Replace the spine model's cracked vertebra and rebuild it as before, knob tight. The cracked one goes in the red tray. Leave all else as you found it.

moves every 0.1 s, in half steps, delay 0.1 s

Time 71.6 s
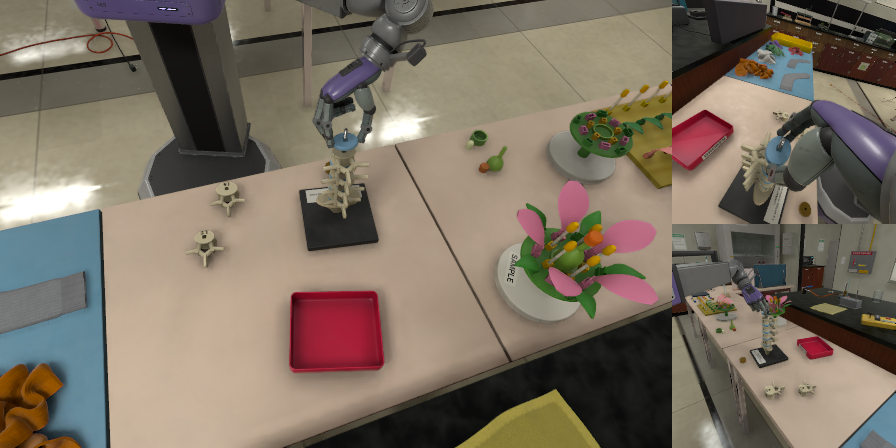C559 R514627373508591460402500482042t515517622i524574623m507573624r492529570l484531560e515585414

R488424497r500499496l500500498
R462450492
R431478482
R406512475t499512498r500500497
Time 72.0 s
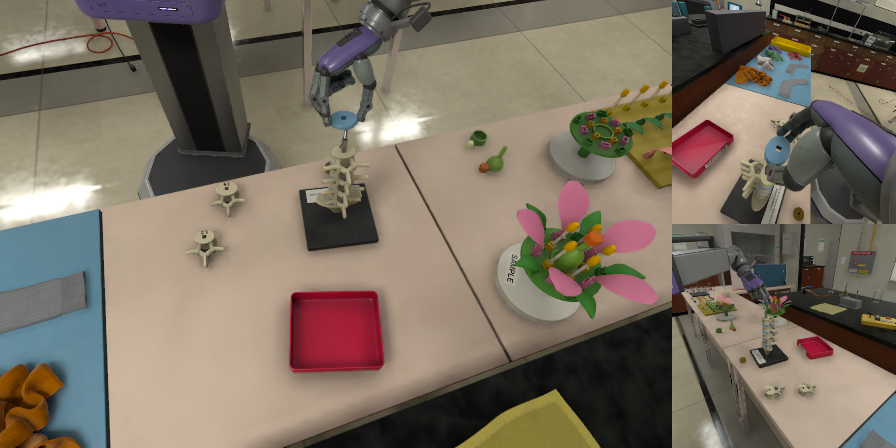C559 R510615372508591460402500482042t517516622i524574623m507572624r492528566l484531557e513573414

R394532472
R392548473
R395556475500502500500
R401566475
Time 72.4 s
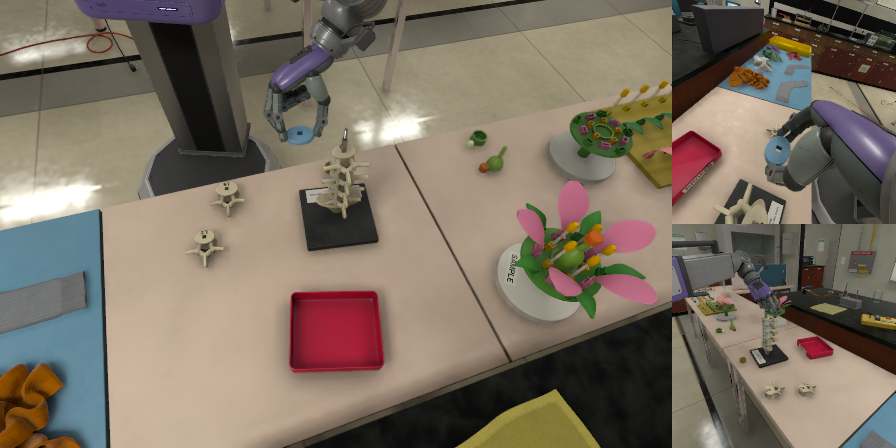C559 R491622366508591460402500481042t516516622i524574623m507572624r492528565l484531556e496577411

R404574474
R410576475499502502500
R412580476
R416584477
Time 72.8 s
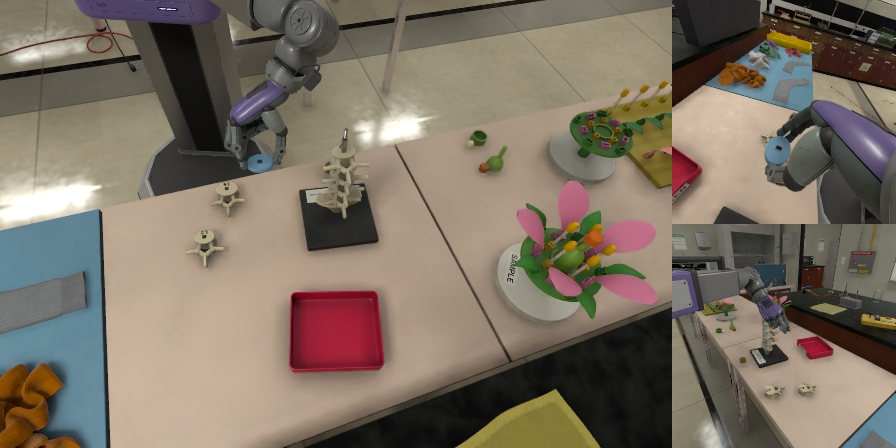C559 R474636361507591460402500483042t516516622i524574623m507572624r492528565l484531556e480589407

R420586479500502500500
R422590478
R424592479
R426592480500502500500
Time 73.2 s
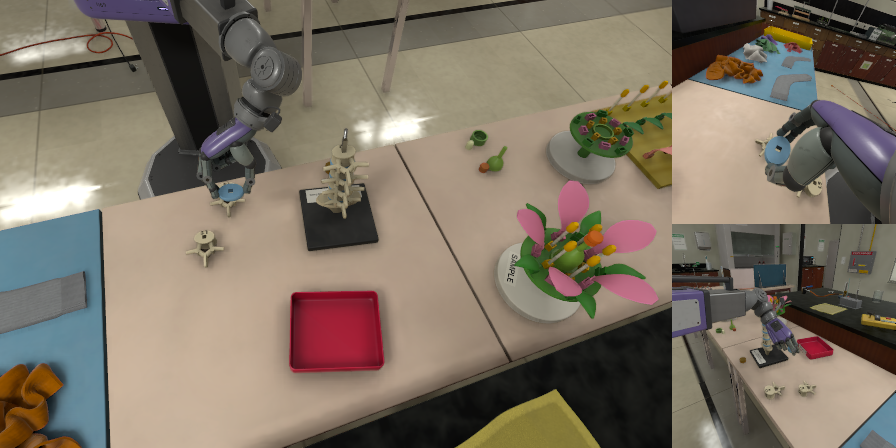C559 R459653357507591460401500483042t516516622i524574623m507572624r492528565l484531556e467603404

R428592480
R434592481500502500500
R441590484
R457576489
